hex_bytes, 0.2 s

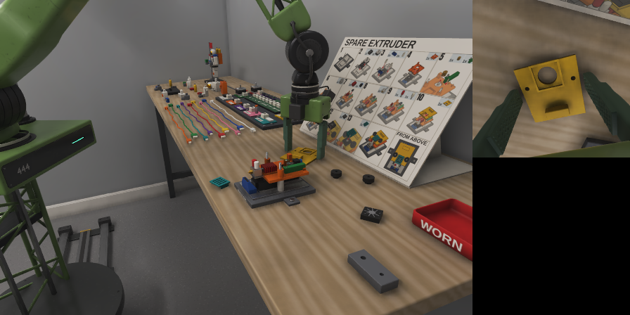R 152 304 748, 0 100 1, 73 1 -68, 83. Base. Camera 317, -3 38 92, 100 7 0

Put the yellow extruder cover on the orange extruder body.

7FA80682D80080080033C800800800
